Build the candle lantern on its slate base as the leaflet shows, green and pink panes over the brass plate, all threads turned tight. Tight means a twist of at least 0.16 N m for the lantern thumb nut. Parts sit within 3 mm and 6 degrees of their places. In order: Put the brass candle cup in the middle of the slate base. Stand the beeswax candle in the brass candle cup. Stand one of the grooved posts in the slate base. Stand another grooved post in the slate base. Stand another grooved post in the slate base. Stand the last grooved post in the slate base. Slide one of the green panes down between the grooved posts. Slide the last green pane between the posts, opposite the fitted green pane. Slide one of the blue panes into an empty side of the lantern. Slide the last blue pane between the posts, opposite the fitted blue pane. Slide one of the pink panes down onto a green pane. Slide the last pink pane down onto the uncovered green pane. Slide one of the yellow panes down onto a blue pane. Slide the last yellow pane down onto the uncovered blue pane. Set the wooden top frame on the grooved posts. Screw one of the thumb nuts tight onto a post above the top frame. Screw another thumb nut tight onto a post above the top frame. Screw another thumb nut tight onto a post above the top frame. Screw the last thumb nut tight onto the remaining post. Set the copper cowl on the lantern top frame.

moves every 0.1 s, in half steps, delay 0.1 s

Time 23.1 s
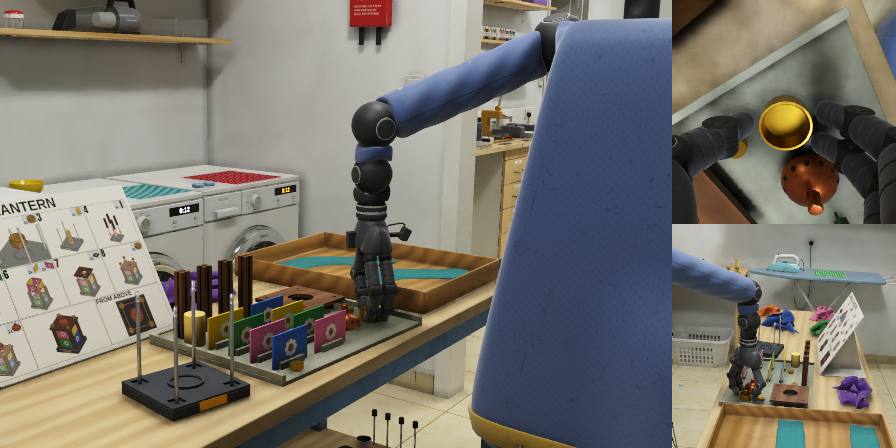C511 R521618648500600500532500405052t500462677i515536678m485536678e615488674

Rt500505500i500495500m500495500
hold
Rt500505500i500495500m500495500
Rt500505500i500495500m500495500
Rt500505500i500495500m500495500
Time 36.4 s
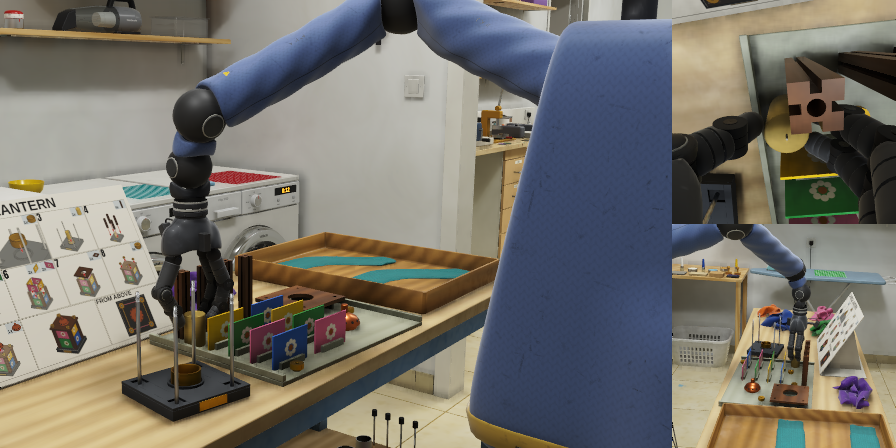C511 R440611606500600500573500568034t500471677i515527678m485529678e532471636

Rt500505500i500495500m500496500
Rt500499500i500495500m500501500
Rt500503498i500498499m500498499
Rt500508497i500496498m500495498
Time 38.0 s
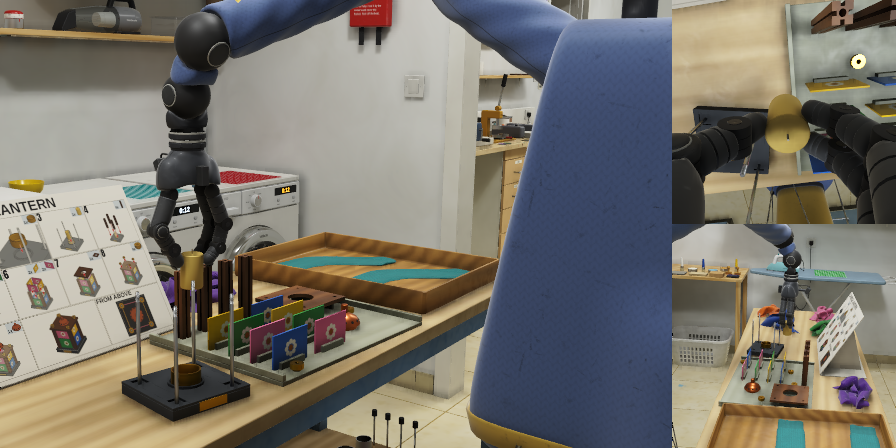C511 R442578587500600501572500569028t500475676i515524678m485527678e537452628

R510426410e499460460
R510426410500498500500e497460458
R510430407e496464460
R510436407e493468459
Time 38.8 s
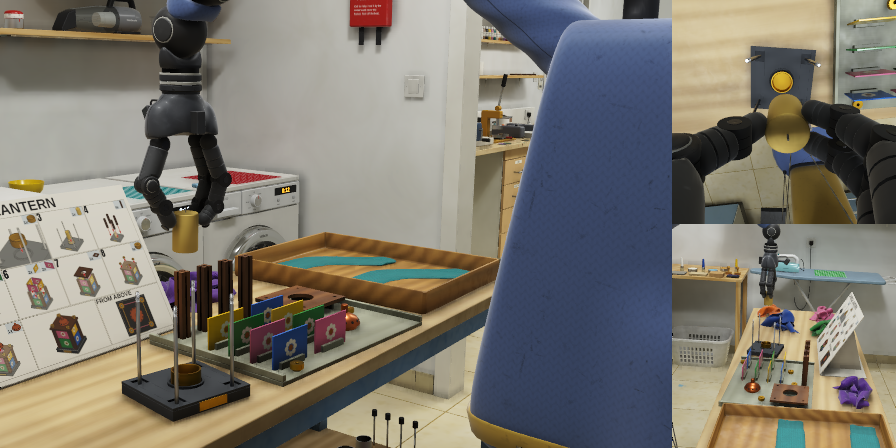C511 R446556553499600501572500569028t500475676i515524678m485527678e535438611

R502574499497500500500e473544517
R502550499
R502522496
hold
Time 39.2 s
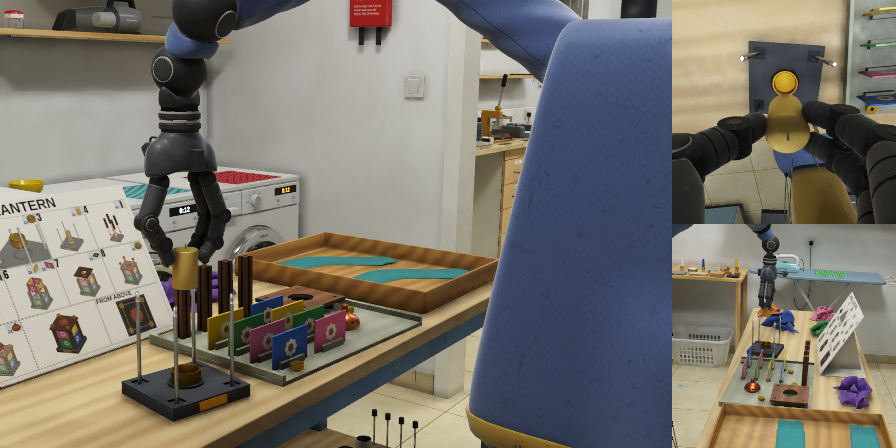C511 R446570551500600500572500569028t500475676i515524678m485527678e530444613

hold
hold
hold
hold
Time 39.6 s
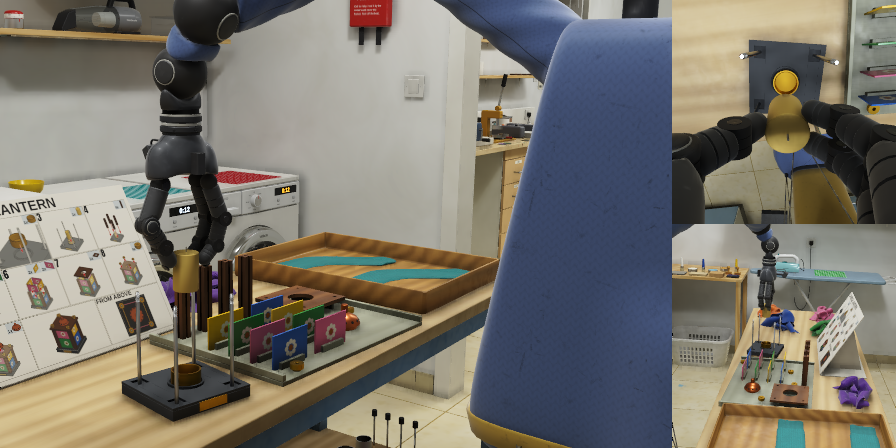C511 R446570551499600500572501569028t500475676i515524678m485527678e529445613

R499498498
hold
hold
R500502497
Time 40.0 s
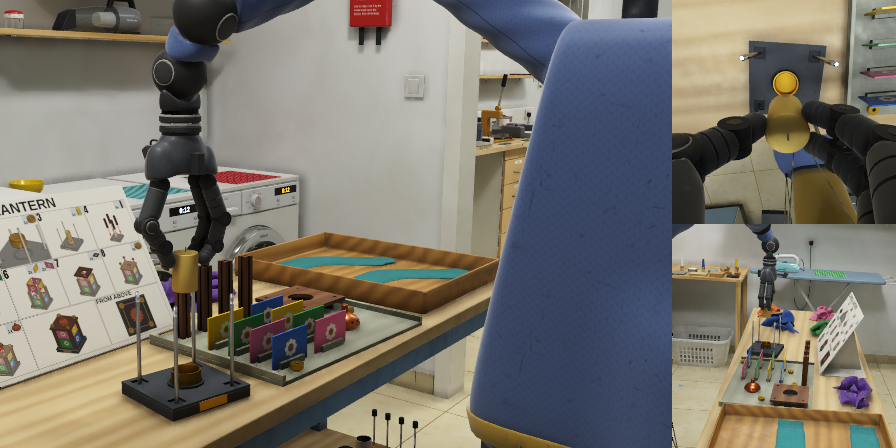C511 R446570551500600499572501569028t500475676i515524678m485527678e529445613

R500524500
R498548501
R498568501
R500578500
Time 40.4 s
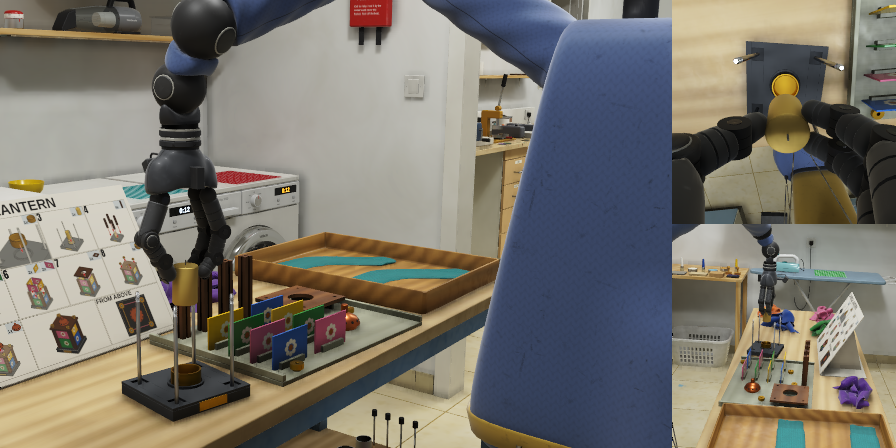C511 R445577552500600499572501569028t500475676i515524678m485527678e527448614

R500584497
R502584496501498502500e468550502
R502570496
R502550496
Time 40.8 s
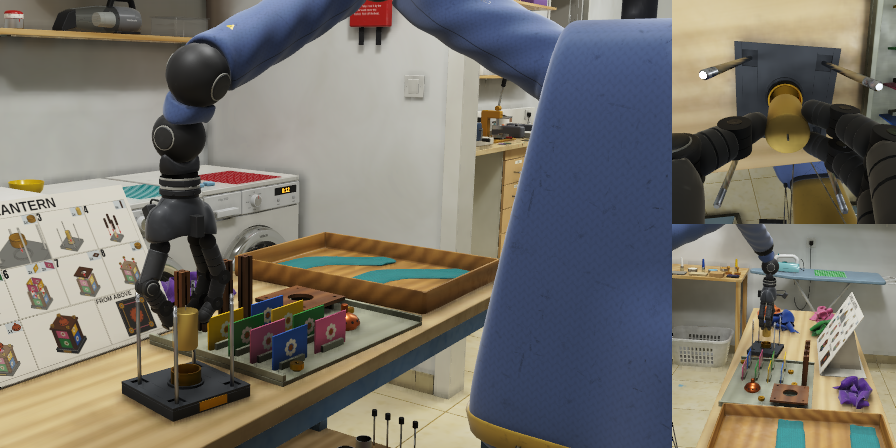C511 R445593552500600500572500570028t500475676i515524678m485527678e521459616

R503524497
hold
hold
hold
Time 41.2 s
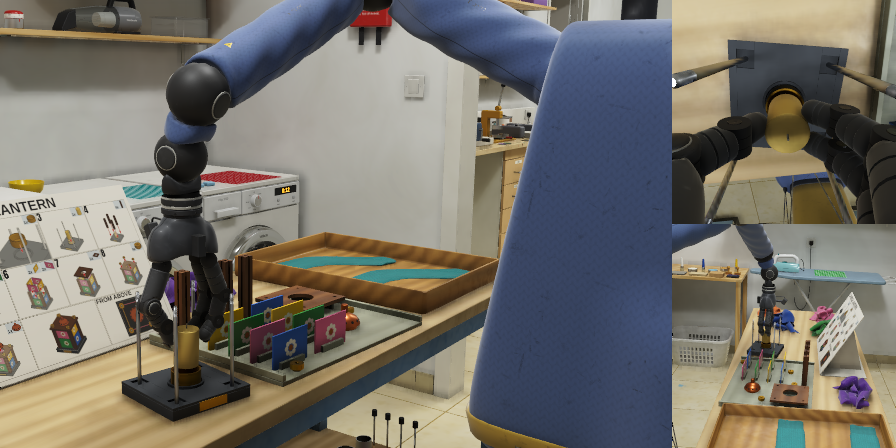C511 R445600552499600500571501570028t500475676i515524678m485527678e519463616

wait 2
R497500497502500499500
R496502495503500497500
R498504494
R499506496503500500500
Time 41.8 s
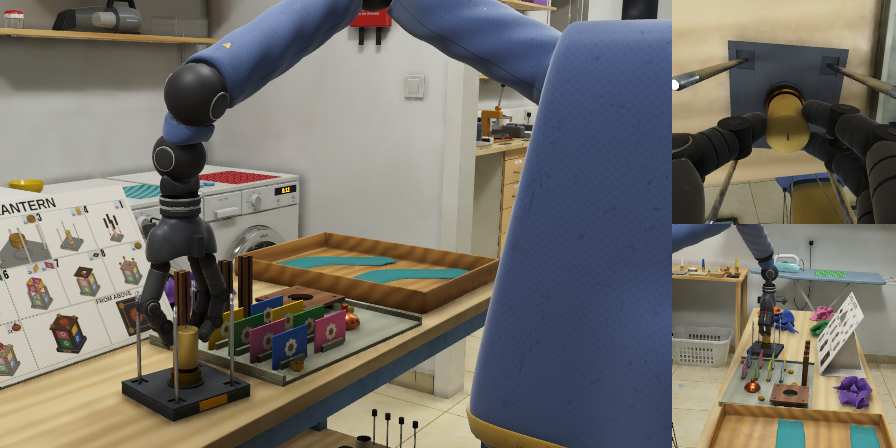C511 R445601552500600501571499570028t500475676i515524678m485527678e518463615

R500508497
R500508497
R500508497
R500508497
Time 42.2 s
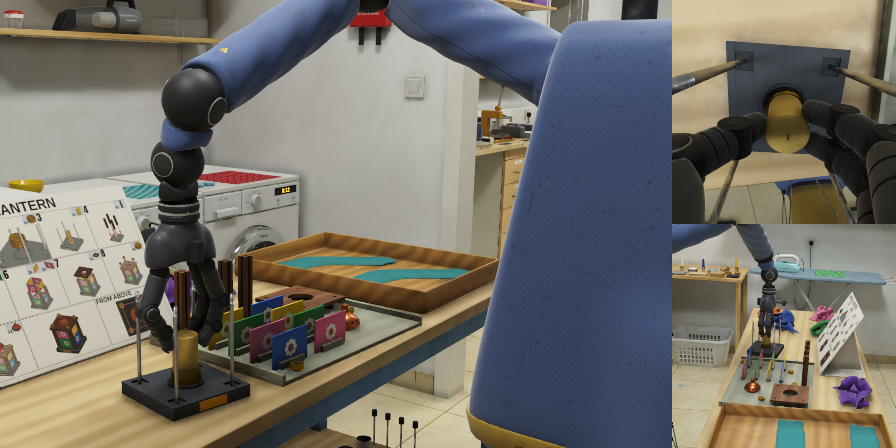C511 R445602552500600502571499570028t500475676i515524678m485527678e517464614

R500508497
R500508497
R500508497
R500508497
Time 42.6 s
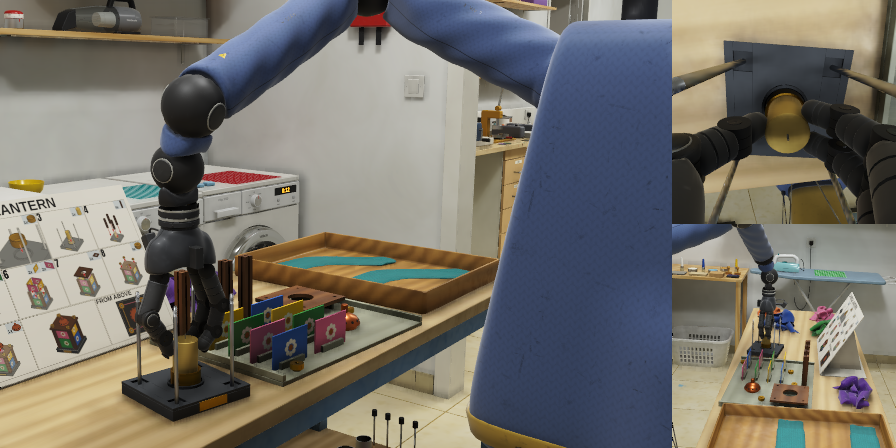C511 R445605552500600502571499570028t500475676i515524678m485527678e516465614

R500506497
R500506497
R500504497
R500498497
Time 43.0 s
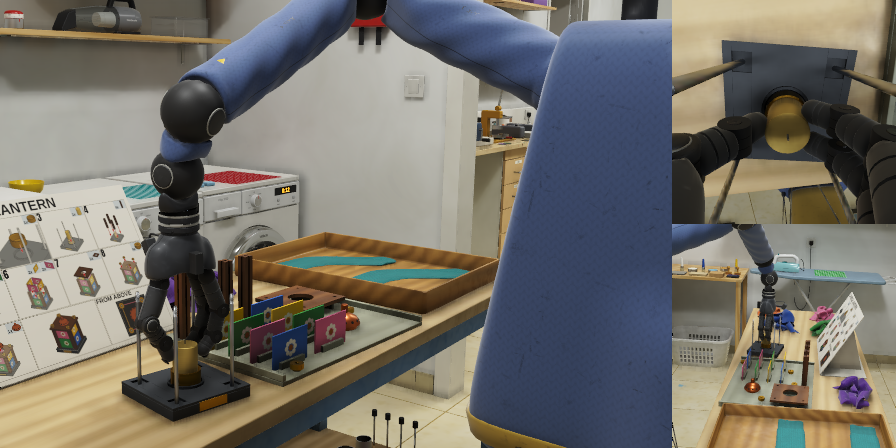C511 R445607552500600502571499570028t500475676i515524678m485527677e515467614

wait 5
Rt500507498i500494498
Rt500503499i500497499m500497499
Rt500499500i500501500m500501500
Rt500498500i500502500m500502500
Rt500497500i500503500m500503500
Rt500496500i500504500m500504500
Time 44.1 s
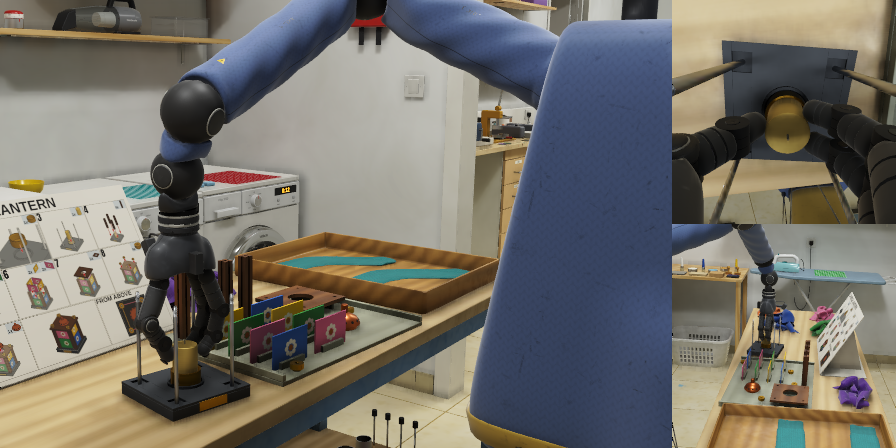C511 R445606552500600502571499570032t500473676i515526678m485529678e515467614

hold
Rt500497500i500504500m500501500
Rt500498500
Rt500498500
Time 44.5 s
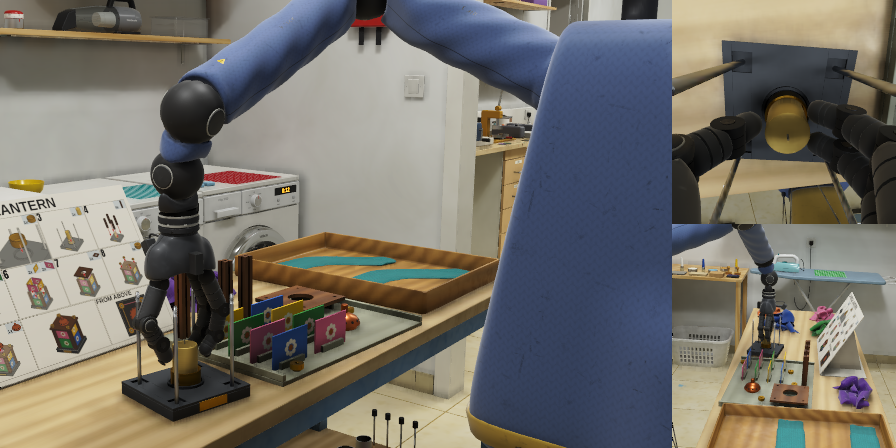C511 R445607552500600502571499570040t500469676i515530678m485532678e515467614

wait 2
R500496497
R500480497
R500458497
R500430497
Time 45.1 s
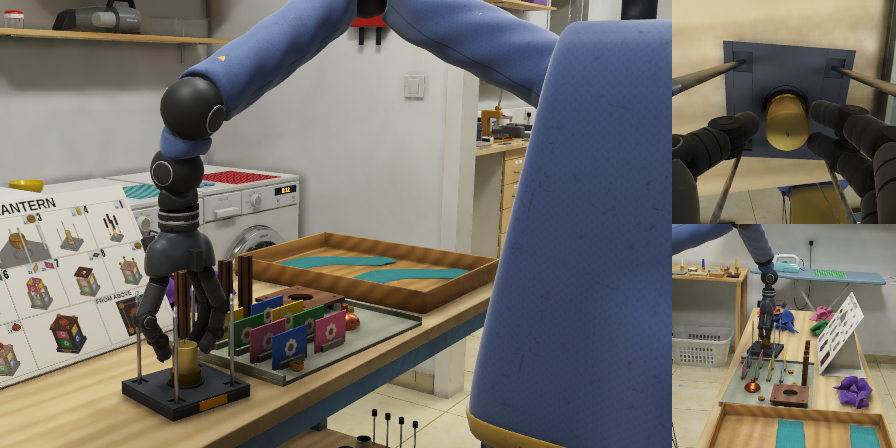C511 R445604552500600502571499570042t500467676i515531678m485532678e516466614

R500410497
R502394499502506499500
R498392501500512497500e534444491
R494416525499536498500e531466506
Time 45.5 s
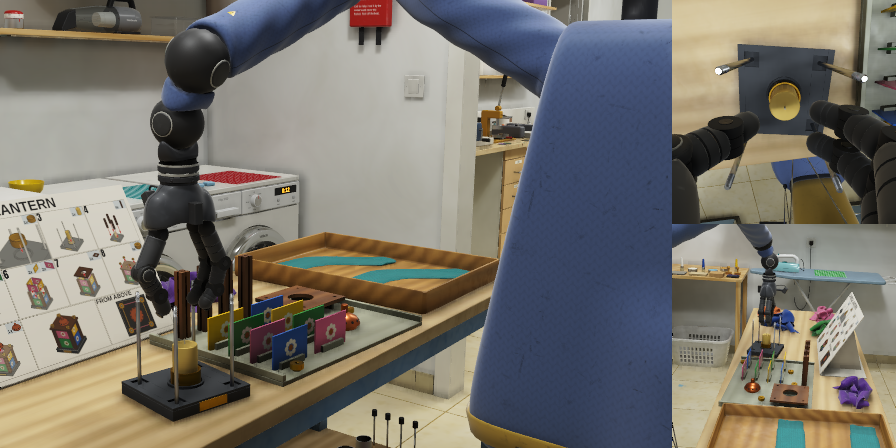C511 R445585552500600502573499568042t500467676i515531678m485532678e522456614

R488446556500562500500
R484476579500576500500
R484492588500580500500
R484500585502580499500
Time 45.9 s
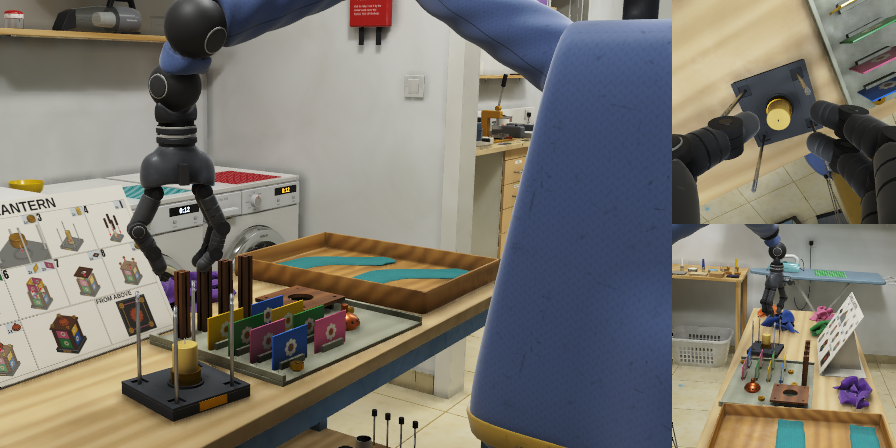C511 R442575564501600501595499531042t500467676i515531678m485532678e529452619

R484504582502580499500e513532538
R486504581501580502500
R488504584503580500500
R485504587503580500500e515510521
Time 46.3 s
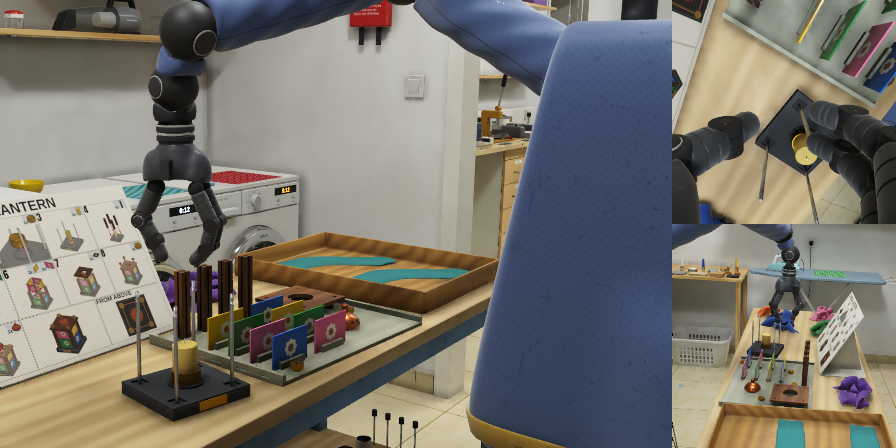C511 R439576582501600500596499473042t500467676i515531678m485532678e532459628

R484506585503578500500e513502513
R484506582503578503500e513516523
R485508584503580503500
R485514584503580500500e504538527
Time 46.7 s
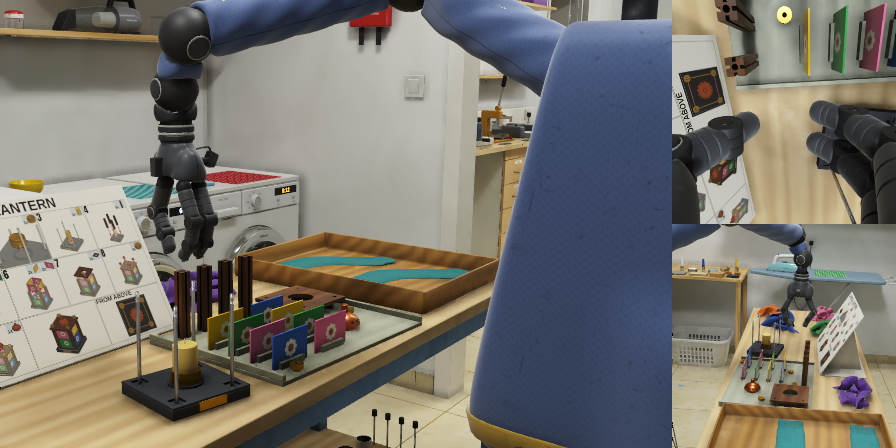C511 R436578601501600500566499425042t500467676i515531678m485532678e536462633

R487522580503578500500e499520511
R488528558503566500500e496518508
R493528536501550502500e494528512
R497520515501530502500
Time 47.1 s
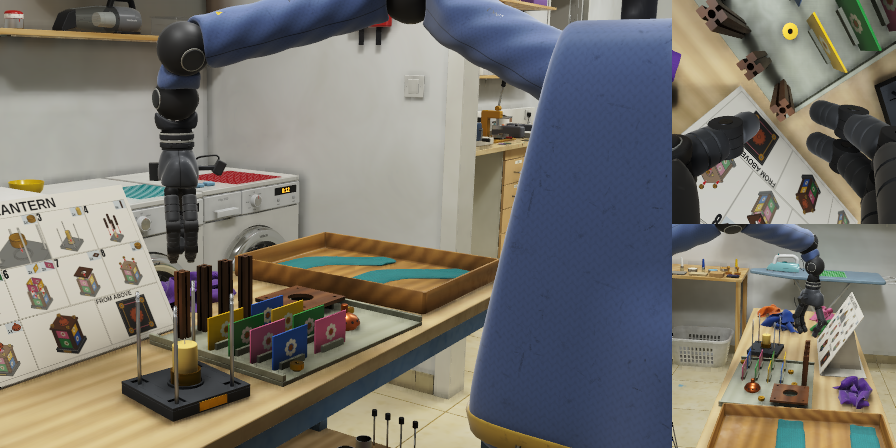C511 R433583616501600500520499402042t500467676i515531678m485532678e537466637

R501508504
hold
hold
hold
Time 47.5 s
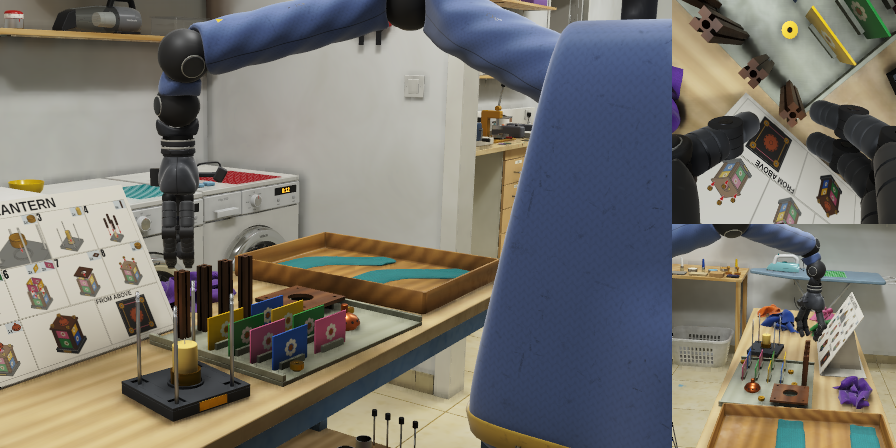C511 R433586618500600500511500401042t500467676i515531678m485532678e537469639

hold
R502502493t500504500i500496500m500496500
R502508490500498500500
R504520492t500504500i500496500
R502530496500498500500t500503500i500496500m500496500
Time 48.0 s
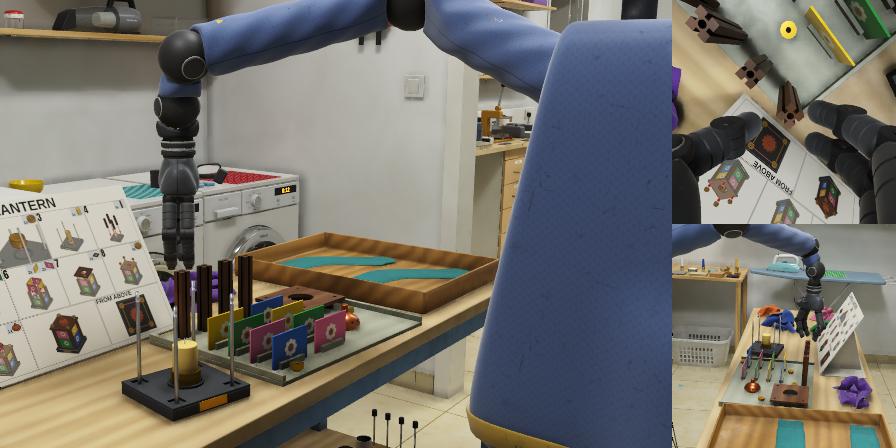C511 R433587617500600500512500401036t500470676i515529678m485529678e537470639

R500536497t500501500i500499500m500499500
R500530497t500505499i500497499m500497499
R500516497t500501500i500499500m500500501
Rt500504500i500497500m500498500
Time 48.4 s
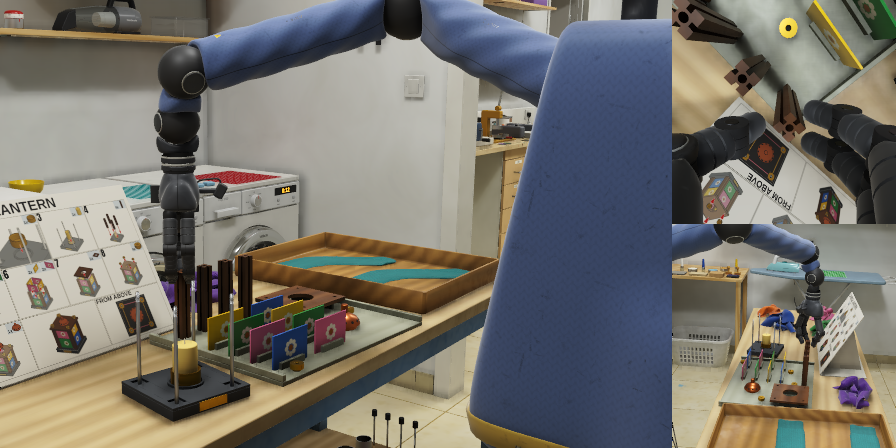C511 R433594617500600500513500401030t500473676i515526678m485526677e535474640

Rt500499501i500501501m500501501
Rt500504499i500497499m500497499
Rt500498500i500501500m500499500
hold
Rt500503501i500497501m500496501
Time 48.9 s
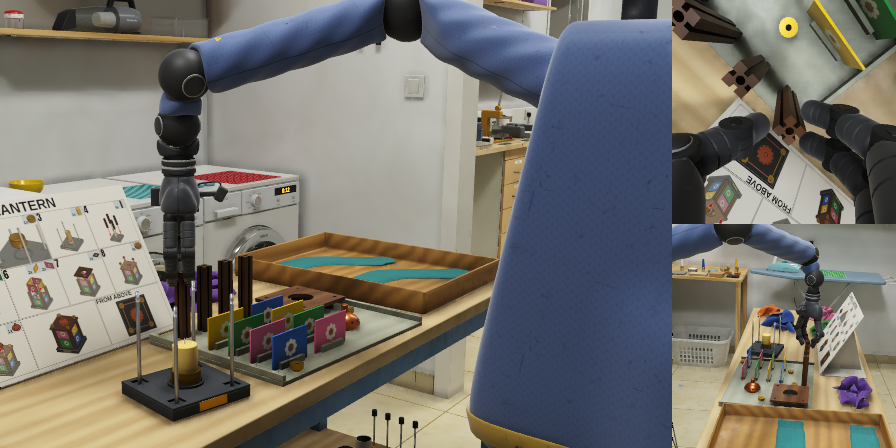C511 R433594617500600500513500401026t500475676i515524677m485525678e535474640

Rt500503501
Rt500504500i500496500m500495500
Rt500505500i500495500m500494500
Rt500505500i500495500m500494500
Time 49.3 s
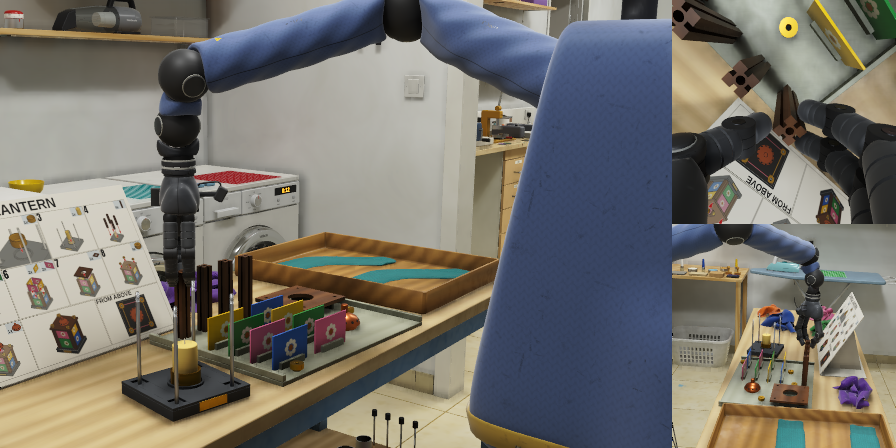C511 R433594617500600500513500401021t500478677i515521678m485521678e535474640

Rt500505500i500495500m500495500
Rt500501500i500499500m500499500
Rt500505498i500496498m500497498
Rt500509496i500493497m500493497
Rt500512494i500491496m500491496
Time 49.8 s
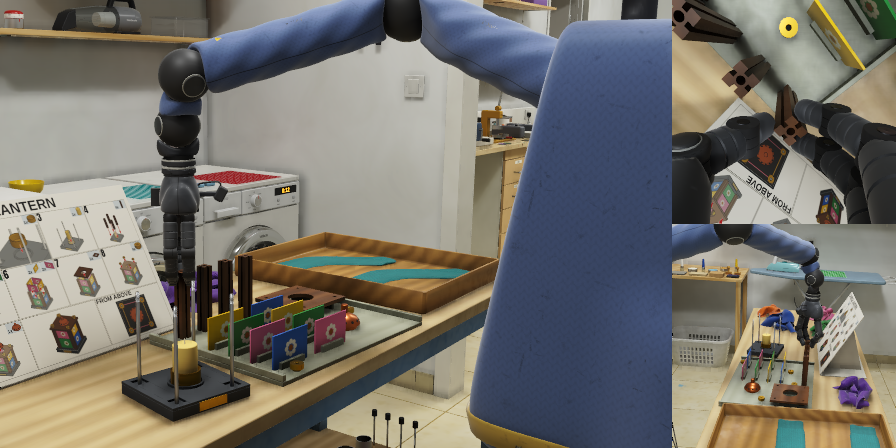C511 R433594617500600500513500401013t500481677i515518678m485516678e535474640

R500486497t500511495
R500468497t500511496i500491497
R502442493e506468488
R503418485
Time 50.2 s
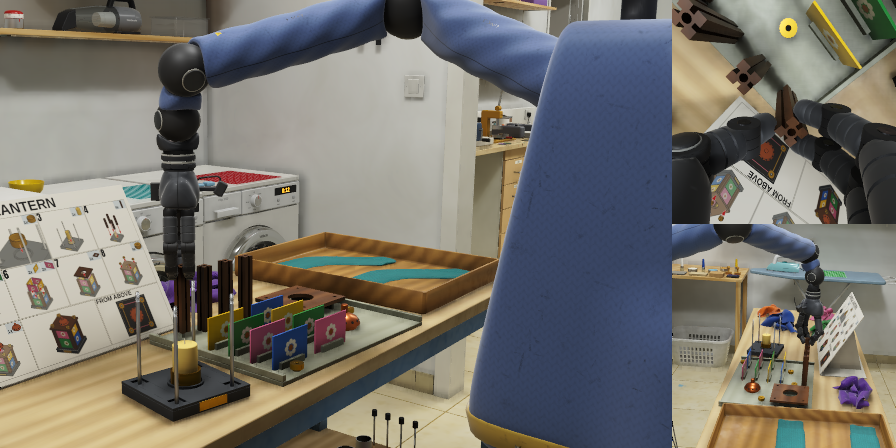C511 R433591617500600500513500401011t500482676i515517678m485516678e536473640

R505408462500502500500
R510416436500504500500e502444468
R513426415500506500500e499432454
R513432405e496442457
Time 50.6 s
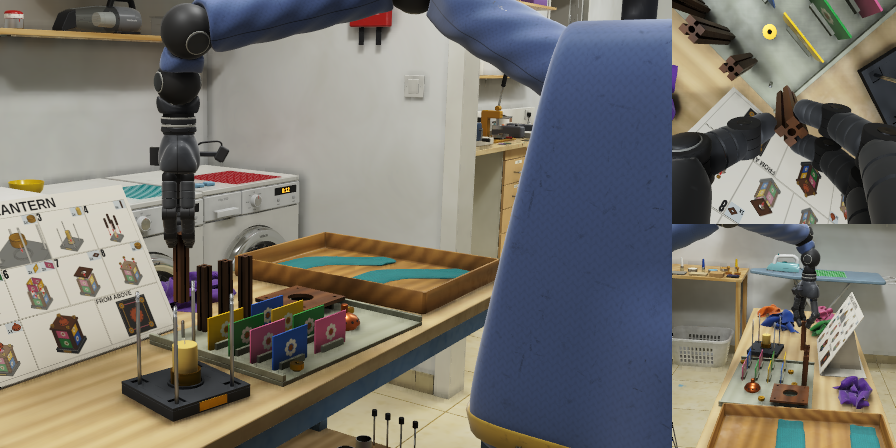C511 R435574608500600500511500401011t500483676i515517678m485516678e539462636

R513438402499504498500e494464467
R515442403499504498500e492474471
R516444402497506500500e496458460
R515442401497506500500e498444450
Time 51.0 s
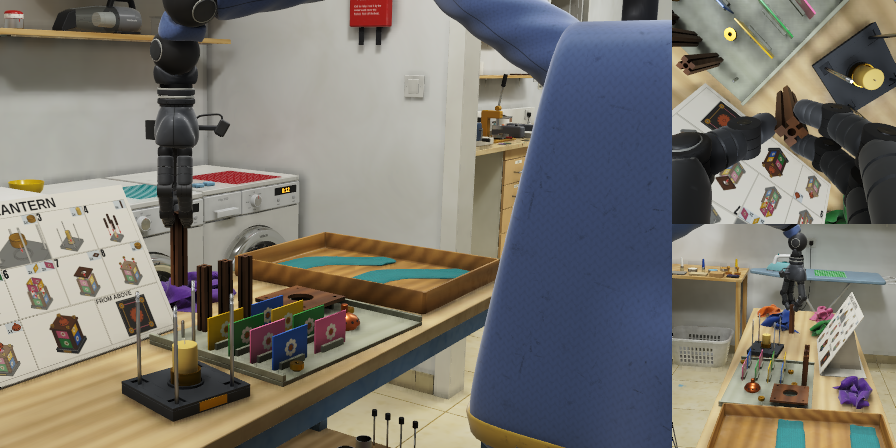C511 R438561588499600500508500400011t500483676i515517678m485516678e539451628

R517440397499504498500e495450450
R515440398499504498500e493468459
R515442401497504500500e491476463
R515444403497506500500e491476463
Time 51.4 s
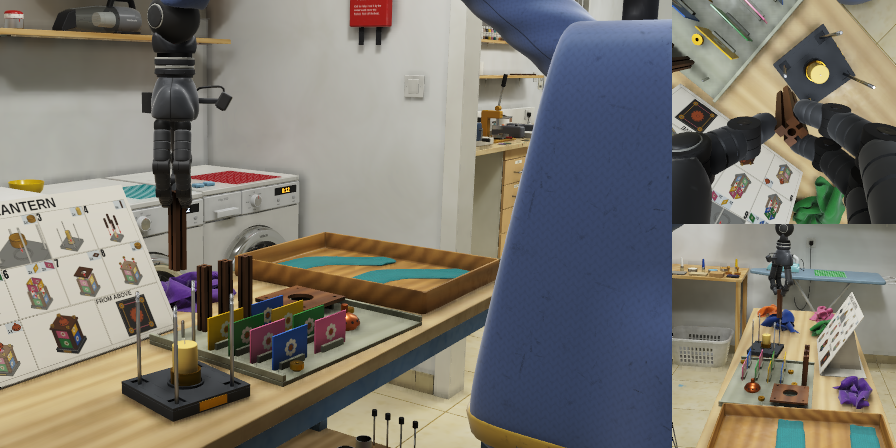C511 R441551570499600499505499400011t500483676i515517678m485516678e539441618

R515444401497506500500
R515446398e493462447
R515460401499504498500e497456438
R515484403499504498500e487476452
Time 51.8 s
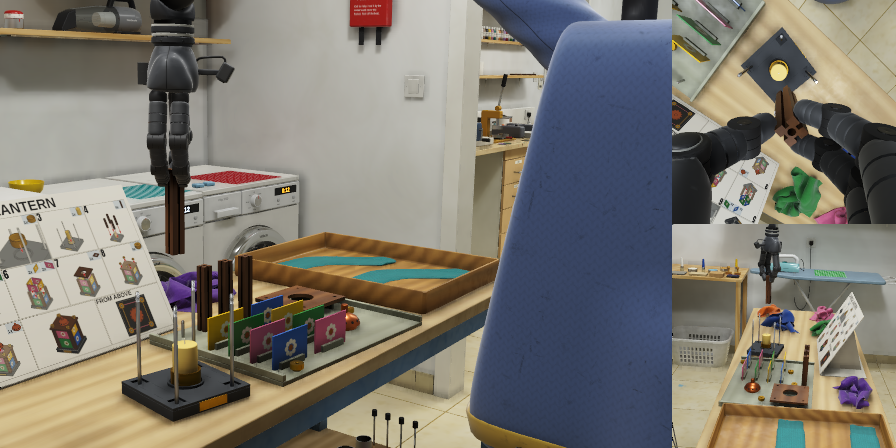C511 R444538547499600498501498400011t500483676i515517678m485516678e538434609

R511524427497504500500e473510483
R505564465e466536509
R501580494
R500566500
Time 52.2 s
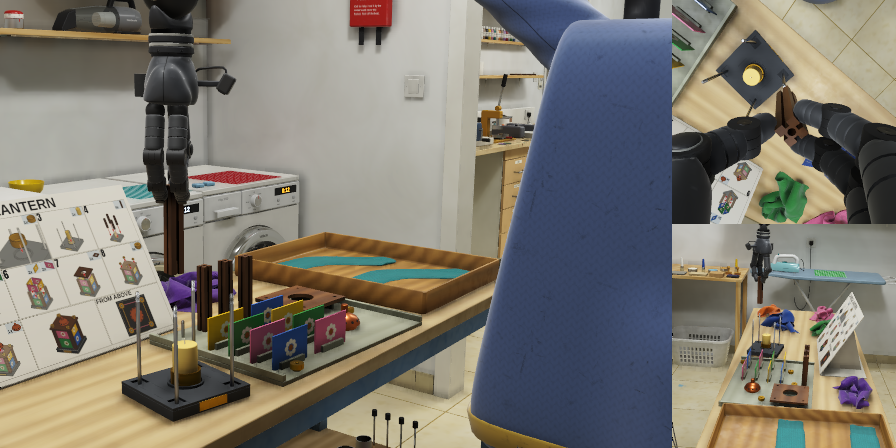C511 R446546535500600498498498400011t500483676i515517678m485516678e534432602

R503538497
R503514495
hold
hold
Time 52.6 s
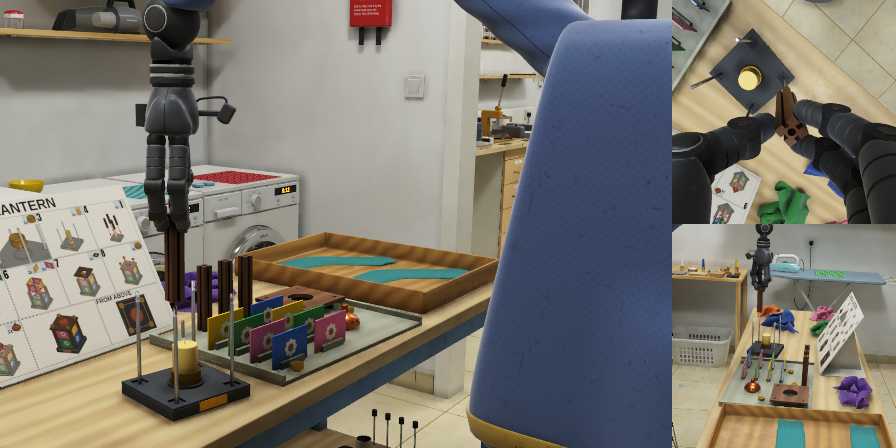C511 R446553535500600497498497400011t500483676i515517678m485516678e530438605

hold
R497500500500498500500
R497502500500494497500
R497504500500494497500
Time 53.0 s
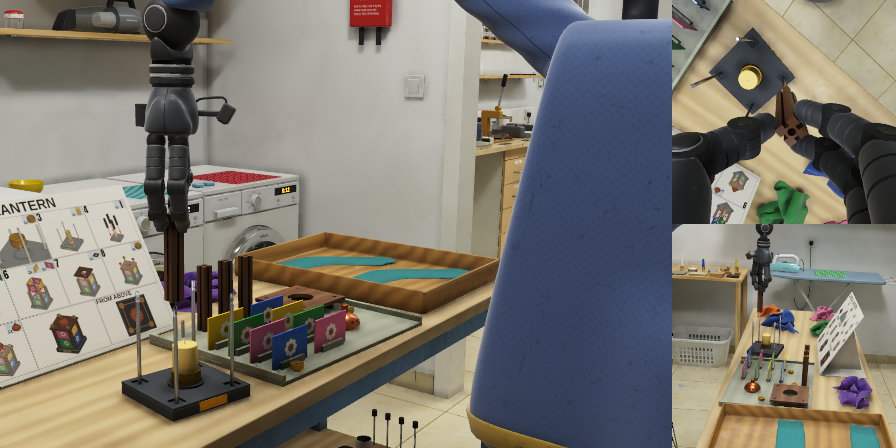C511 R446553535500600497499497400011t500483676i515517678m485516678e530438605

R497506497
R500508497
R502508496
R502506496
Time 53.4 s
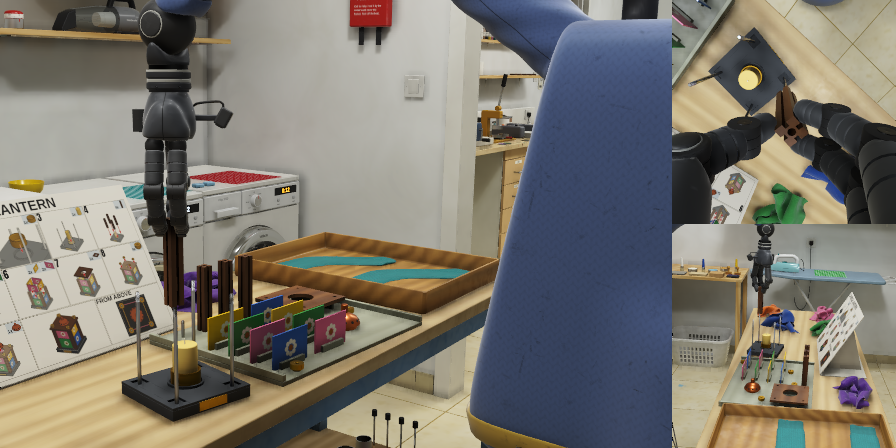C511 R445555536501600497502497400011t500483676i515517678m485516678e529439605

R500506497
R500506497
R500508497
hold
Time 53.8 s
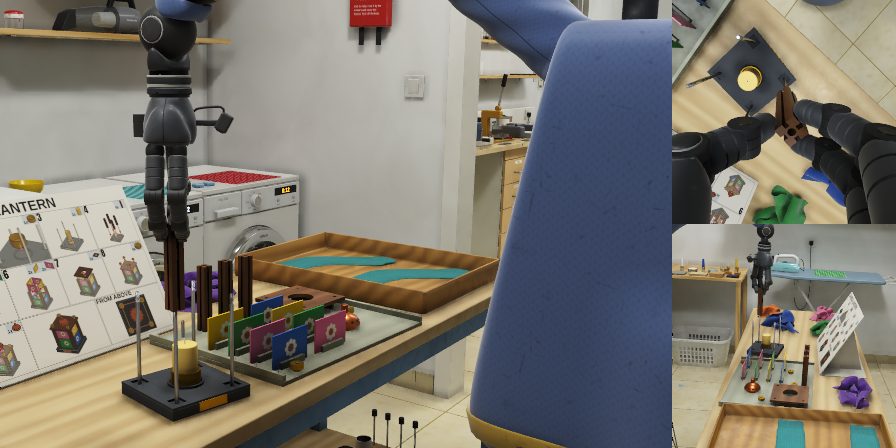C511 R445557536501600497502497400011t500483676i515517678m485516678e528440605

R500502497
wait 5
R501498494
hold
hold
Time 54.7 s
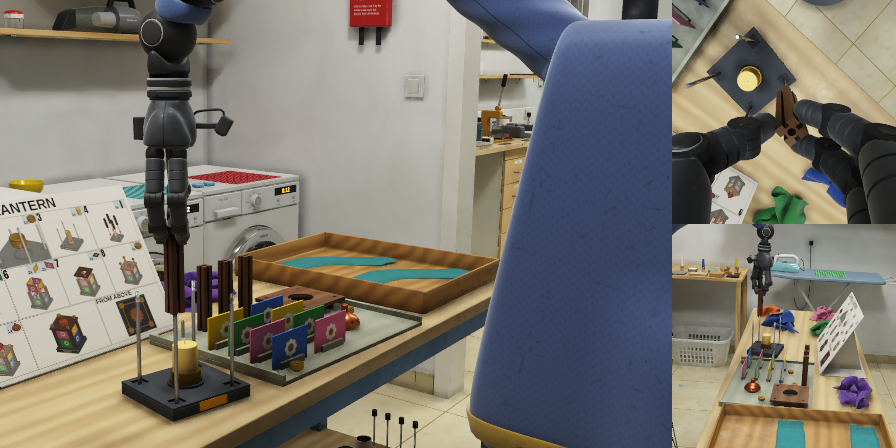C511 R445558536501600497501497400011t500483676i515517678m485516678e528441606

hold
R500514497
R500530497i500490496m500493498e487516500
R500550497
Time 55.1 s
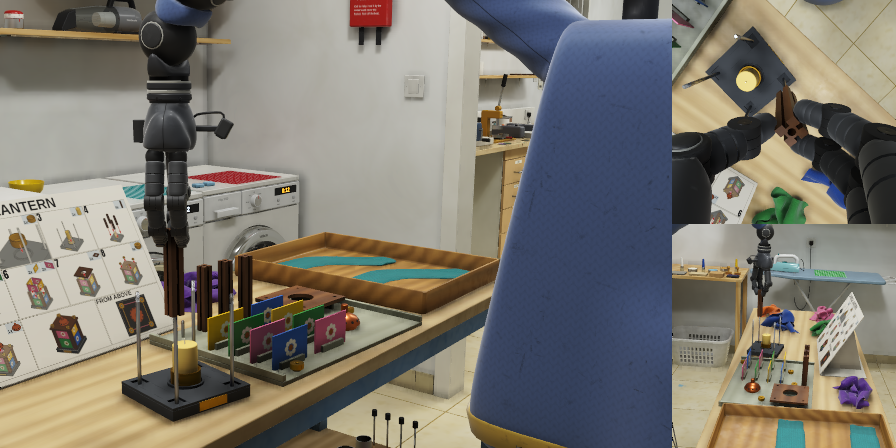C511 R445560535501600497501497400011t500483676i515517678m485516678e527441606

R502558499
R503566497
R503566497
R502566496e473538504
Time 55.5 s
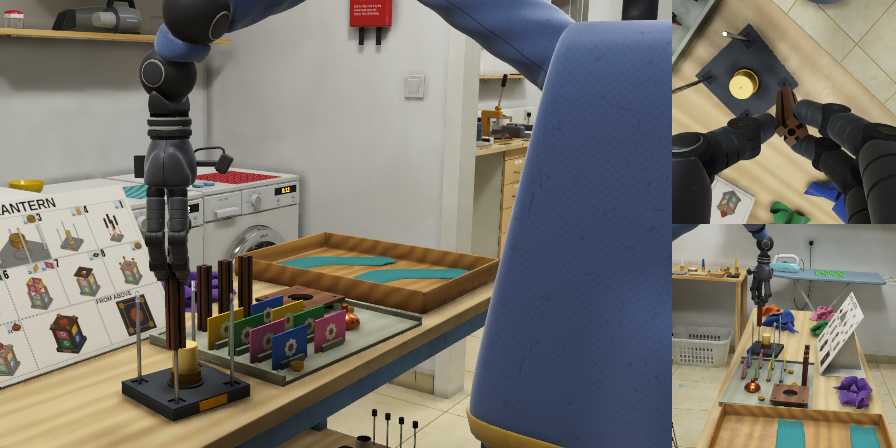C511 R445573536501600497502497400011t500483676i515517678m485516678e523448607

R500566497
R500562497
R500558497
R502544499
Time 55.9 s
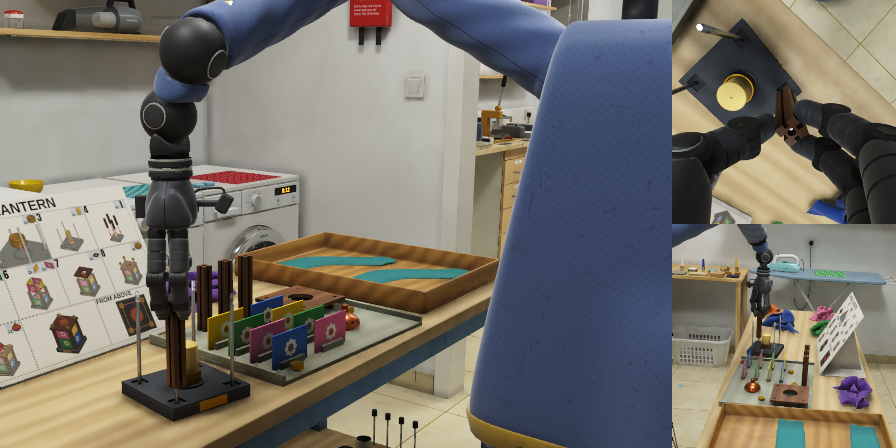C511 R445586536501600497501497400011t500483676i515517678m485516678e518455608

R503530497
R502514496
hold
R500498497
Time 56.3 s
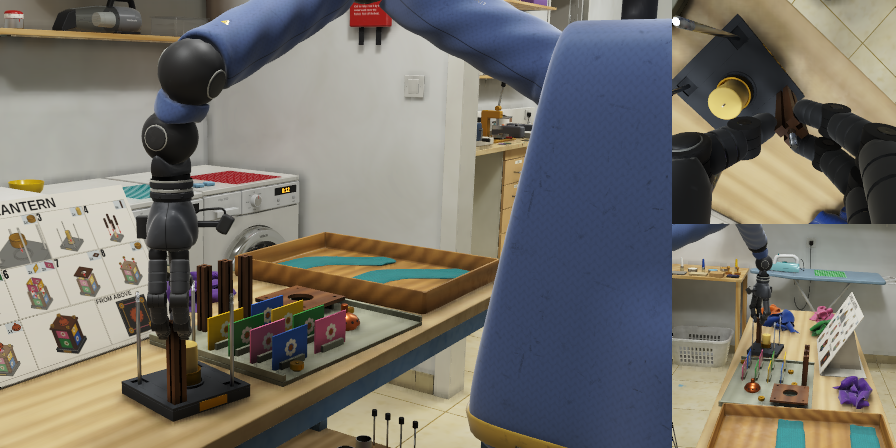C511 R445592536501600497501497400011t500483676i515517678m485516678e515460609

hold
Rt500508497i500493498m500494498
Rt500503499i500497499m500498499
Rt500499500i500501500m500501500
Rt500498500i500502500m500502500
Rt500497500i500503500m500503500
Rt500496500i500504500m500504500
Rt500494500i500506500m500507500
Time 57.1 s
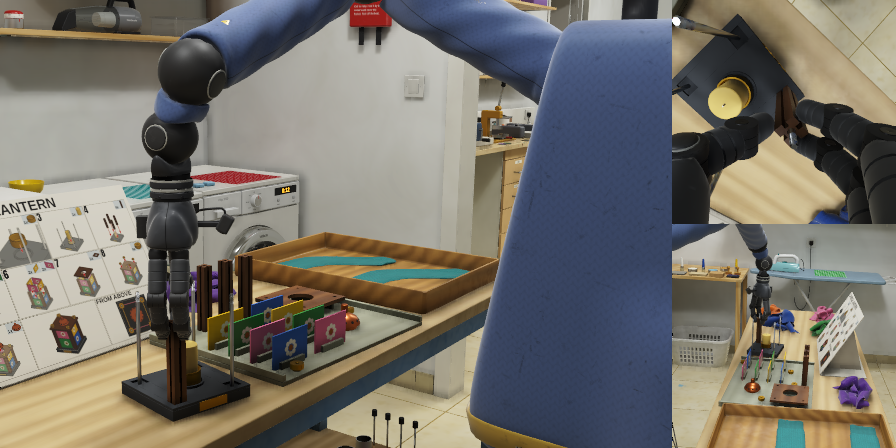C511 R445592536501600497501497400016t500480676i515520678m485518678e515460609

Ri500504500
hold
hold
Rt500499500
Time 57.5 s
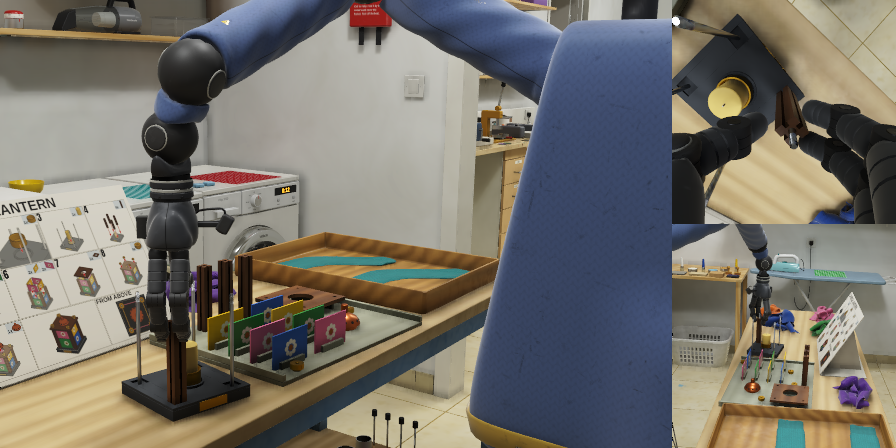C511 R445592536501600497501497400029t500473676i515525678m485525678e515460609

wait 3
R500494497
R500478497e505486493
R500458497
R502432499
R501416507
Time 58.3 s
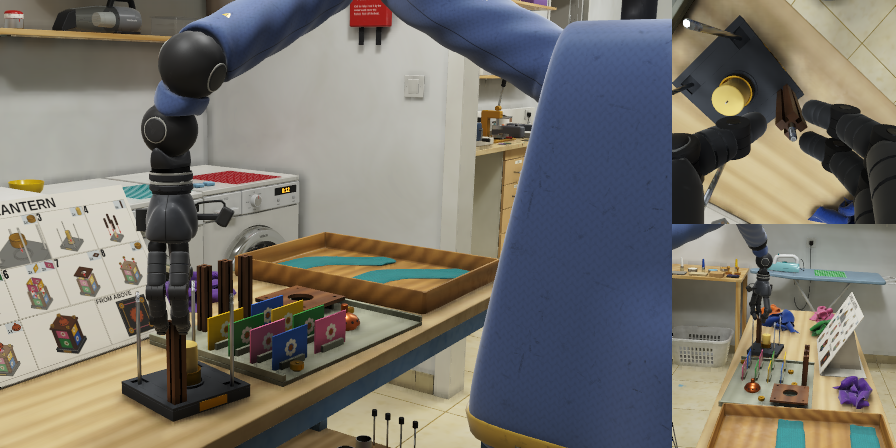C511 R445588536501600497501497400029t500473676i515525678m485525678e517457609

R499428540502498499500e538460513
R496452578502496499500e543470527
R495480602e543488540
R496496609500498500500e539500545
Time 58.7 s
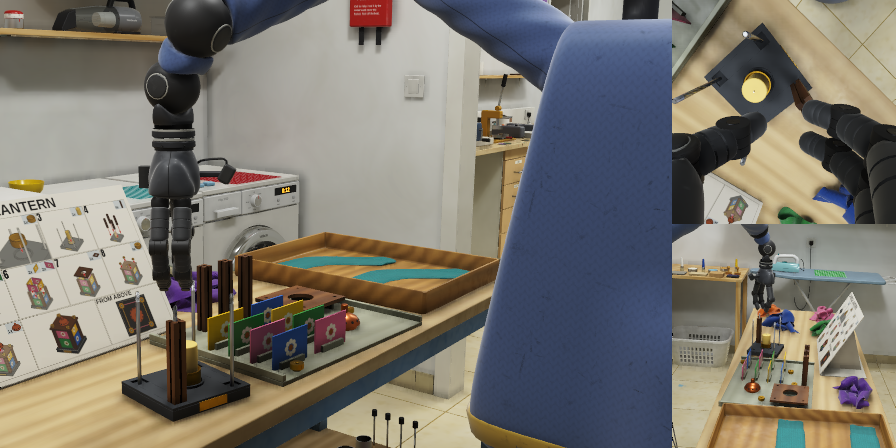C511 R445574544501600498503498400029t500473676i515525678m485525678e525449611

R497506608503496500500
R497506608
R497506605503498500500
R496506606503498500500e529508536
